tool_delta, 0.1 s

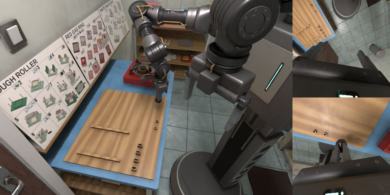R 70 648 690, 0 100 0, -29 0 96, 11. L 143 292 272, 0 100 0, 61 0 -79, 110. Base. Camera 779, 0 69 73, 100 0 0

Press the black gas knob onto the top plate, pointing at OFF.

R477549500500500512489 L500500500 B500500500
